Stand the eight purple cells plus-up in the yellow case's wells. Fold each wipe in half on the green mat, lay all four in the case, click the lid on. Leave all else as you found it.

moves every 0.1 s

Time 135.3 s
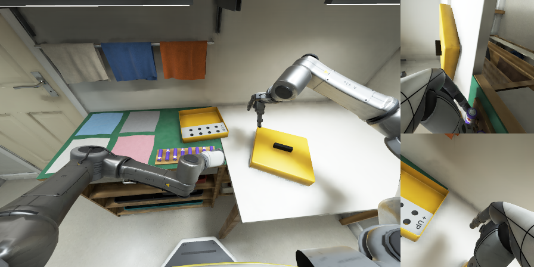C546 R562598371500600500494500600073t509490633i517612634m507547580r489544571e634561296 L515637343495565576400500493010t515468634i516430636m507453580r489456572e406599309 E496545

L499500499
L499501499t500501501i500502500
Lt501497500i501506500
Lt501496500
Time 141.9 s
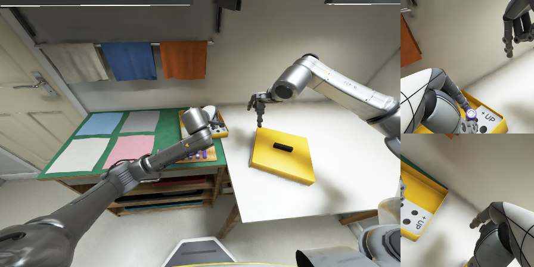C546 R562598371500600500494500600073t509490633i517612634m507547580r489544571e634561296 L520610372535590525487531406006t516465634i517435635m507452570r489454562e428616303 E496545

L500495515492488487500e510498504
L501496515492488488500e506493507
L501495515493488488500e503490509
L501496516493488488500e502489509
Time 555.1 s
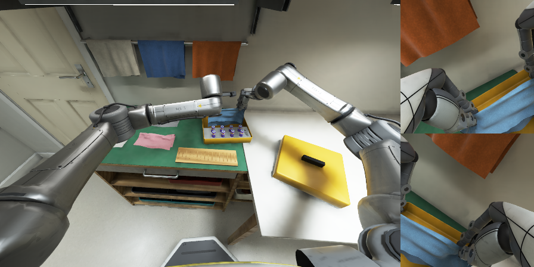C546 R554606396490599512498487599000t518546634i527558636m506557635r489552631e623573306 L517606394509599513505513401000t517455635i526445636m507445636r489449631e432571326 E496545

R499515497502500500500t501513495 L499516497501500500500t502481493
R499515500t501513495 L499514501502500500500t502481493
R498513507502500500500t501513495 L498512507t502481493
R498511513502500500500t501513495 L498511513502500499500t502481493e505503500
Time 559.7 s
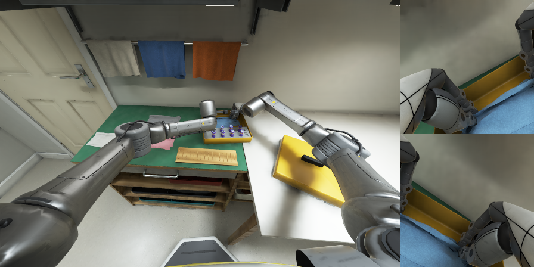C546 R553637417489597521498479598000t518547634i526557636m506557636r489552631e610589311 L516637415509597521505521402000t518455635i526444636m507445636r489449631e444585322 E496545

Rt503528486i495480491m500490495 Lt504466483i494523490m499512494
Rt504531484i494479490m500489494 Lt505465482i494524489m499512493
Rt504530484 Lt505465482
Rt504530484 Lt505465482m500512493
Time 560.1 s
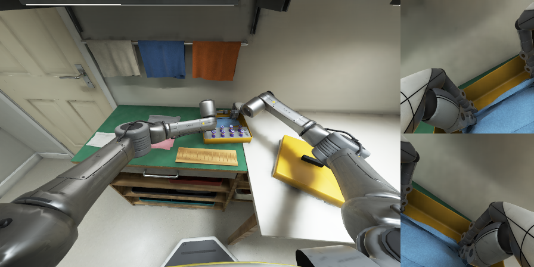C546 R553637417489597521498479598000t518547633i524558636m507557635r489552631e610589311 L516637415509597521505521402000t518453635i526443637m503446636r489449631e444585322 E496545

Rt504530485 Lt504465482
Rt504530485 Lt504466482
Rt504530485 Lt504466483
Rt503530485 Lt504466483
Rt503530485i496478490 Lt504466483
Rt503530485 Lt504466483
Rt503530485 Lt504466483
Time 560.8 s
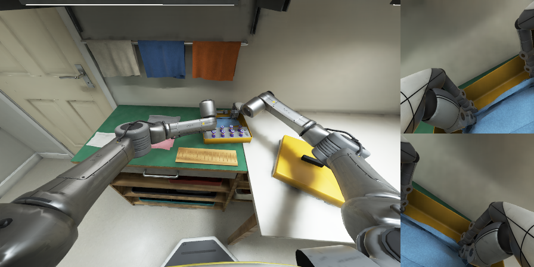C546 R553637417489597521498479598000t518548633i526558636m507558636r489552631e610589311 L516637415509597521505521402000t518453635i526443637m508444636r489449631e444585322 E496545

R499498499t503530485 L498498499t504466483
R500492498t503530485 L499493498t504466483
R500487497t503529485i494479490 L499488498t504466483
R499482497t502521490i496483493m499491496 L499483496t503474488i494519492m498510495
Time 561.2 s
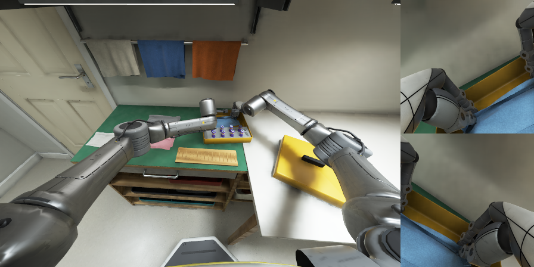C546 R553635416489597521498479598000t518548633i527557636m507558636r489552631e611587310 L516635415509597521505521402000t518453635i526443636m508444636r489449631e443584322 E496545

R499480495t501513494i496488495m499493497 L499480494t502481493i496515494m498508496e497489504
R499479493499500500500t501513495i494490496 L499479493t502483493i494512495
R500478491t501513495e503495500 L499478491499500500500t502483493
R500477488498500500500t501513495m499494497 L500477488498500500500t502480492i494513495
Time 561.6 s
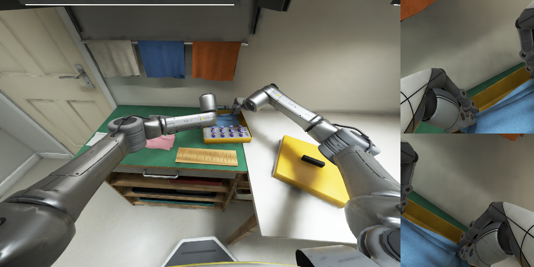C546 R553627414489597520498480598000t518547634i526557636m507557636r489552631e613584310 L516627412509597521506521402000t518454635i528444636m507444637r489449631e440580324 E496545

R500476486t501514494i497488495 L499475487497500500500t502483493i495513495m499508496
R500474486498499500500t502518493i497486495m499493497 L499474487t502480492i494515494m499509496
R500474486497499499500t502521491i496484493m500492496 L499475486498500500500t503476490i494516493m499510495
R499475486497500499500t503524489i495483493m500491496 L499476485497500500500t502478492i495514495m499508496e495487503
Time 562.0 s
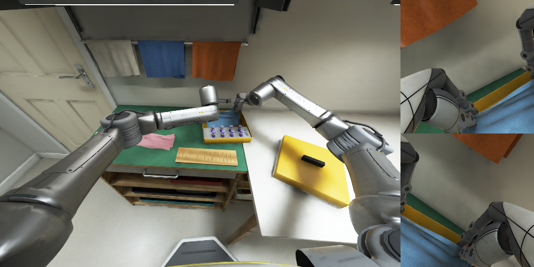C546 R553617409489598517498482598000t518546634i526557636m506557636r489552631e617579309 L516617407509598518506518402000t518455635i526445636m506445636r489449631e436576325 E496545

R500479484497500500500t503528486i495481491m500490495 L500480483497500500500t503477491i495514494m499508496e495487503
R500484481t504531484i497478490m499489494 L500484481498500500500t502479492i495513495
R501488479498500500500t504531484 L500488479498500500500t502481493i496513495m500507497
R500490478498500500500t504531484i494480490 L500490478498500500500t502478491i496516494m500508496
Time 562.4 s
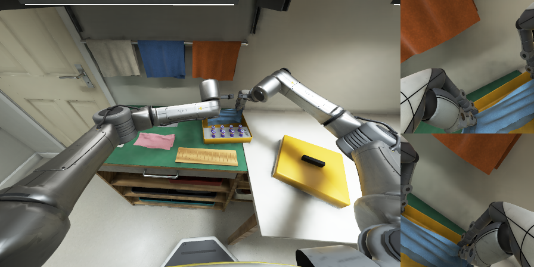C546 R553610401489598515498485599000t518547634i524557636m506556635r489552631e621575307 L516610400510598516506515401000t518455635i526444636m506445636r489449631e433573326 E496545

R500493480498500500500t504531484i496478490 L500494480498500500500t503474489i495517493m500509495
R500499482498500500500t504530484 L500499482498500500500t504471487i493518492m500510495
R500505487498500500500t503526488i495481492m500491496 L500505488498500500500t504469485m500510494
R499510493t502524489i496482492m500492496 L499510494t503477491i492512495m500508496
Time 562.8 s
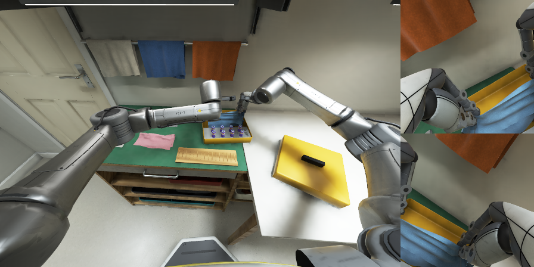C546 R554609394489599512498487599000t518547634i526557637m506556635r489552631e624574305 L517609393510599513506513401000t518455635i530447635m507445637r489449631e431574325 E496545

R499512498t502520491i496485493m500493496 L499512497t502482493i493510496m499507496
R499512499t501513495i494490496m500495498 L499512498t502482493
R499507498t501515494i493490496m500494497 L498508498t502481493i495512495
R499502498t502517493i495487495m500493497 Lt502479492i495513495m500508496
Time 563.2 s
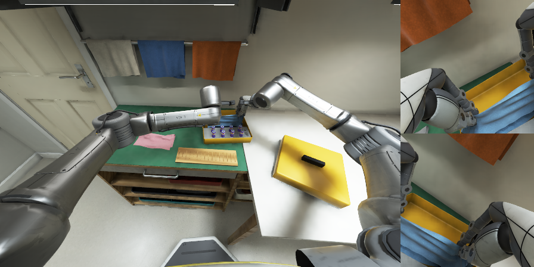C546 R553614394489599512498488599000t518547634i526558636m506557636r489552631e624576304 L517614392510599513506512401000t518455635i526445636m506445637r489449631e431577324 E496545

Rt501513495i497488496m500494498 Lt502482493i496512495m500507496
Rt501513495 Lt502482493
Rt501514495i497488495m500495497 Lt502482493i496513495
Rt501515494m500495497 Lt502482493
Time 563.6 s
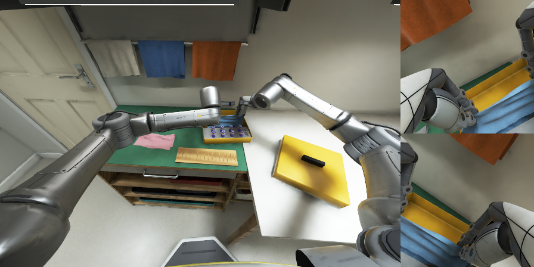C546 R553614394489599512498488599000t518546634i526557637m506556636r489552631e624576304 L517615392510599513506512401000t518454635i526444636m506444636r489449631e431577324 E496545

Rt501515494 Lt502482494
Rt501514494 Lt502481493
R499499499t501514494 L499499500t502481493
R499502502501500500500t501514495 L499502503501500500500t502481493
R499505507502500500500t501514495 L499505506502500500500t502481493
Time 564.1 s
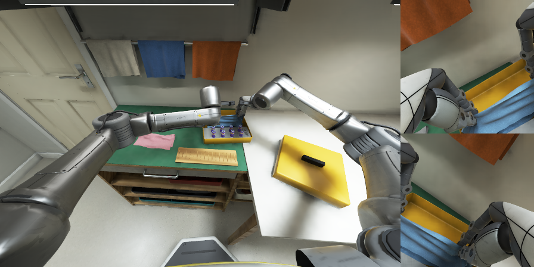C546 R553615394489599512498487599000t518547634i526558636m506556636r489552631e624577304 L517615393510599513506513401000t518455635i526445636m506445636r489449631e431577324 E496545

R499507511t501514495 L499507510502500500500t502481493
R499507513502500500500t501514494 L498507513502500500500t502481493e505501500
R499506514503500500500t501514494 L498506514502500500500t502480492i496514494m500508496e506499501
R499505514t502517493i497485495m500493497 L498505514502500500500t503476490i496516494m499509496
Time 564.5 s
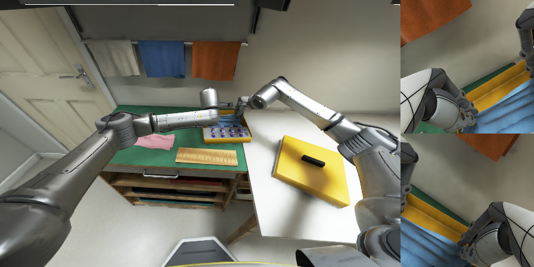C546 R553618400489598515498485599000t518547634i526558636m506557636r489552631e622579305 L516618398509598515506515401000t518455635i526445636m507445636r489449631e433577324 E496545

R499505514502500499500t502521491i496484493m500492496 L498506514503500500500t503473488i495518492m499510495
R498506514503500500500t503524489i495482492 L498507514t504470486i493518492m499511494
R498509513503500500500t502517494i496487495m500494497e489511505 L498508514502500500500t504467484i492520491m500512494
R499510513t502517493 L499509513502500500500t505464482i494524489
